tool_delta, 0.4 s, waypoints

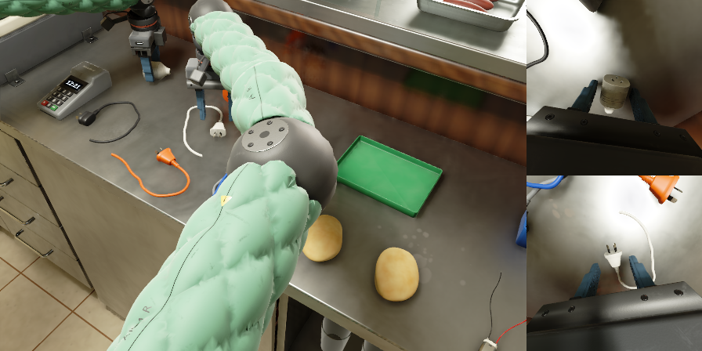R -100 645 804, -1 99 -10, -100 0 5, 52. L -280 673 1020, 0 100 0, 9 0 100, 58. Camera 698, 0 72 69, 100 0 0

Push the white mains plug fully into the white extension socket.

R500500500 L499500507500500500500
